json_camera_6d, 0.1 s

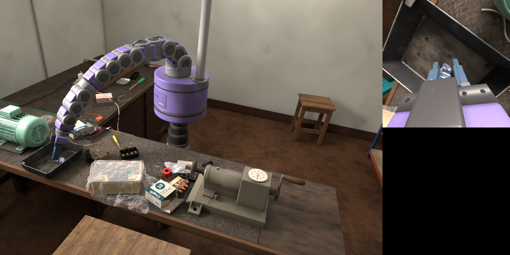R -688 142 1425, -38 90 23, -41 -39 83, 34. Base. Camera 938, 7 -85 -52
{"arm": {"position": [-0.688, 0.142, 1.425], "rotation": [-0.831, -0.214, -0.514, -0.411, -0.387, 0.825], "gripper": 0.034}, "base": [0.000, 0.000, 0.000]}

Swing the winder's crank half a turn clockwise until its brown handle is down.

{"arm": {"position": [-0.684, 0.134, 1.423], "rotation": [-0.831, -0.216, -0.513, -0.410, -0.386, 0.826], "gripper": 0.034}, "base": [0.000, 0.000, 0.000]}
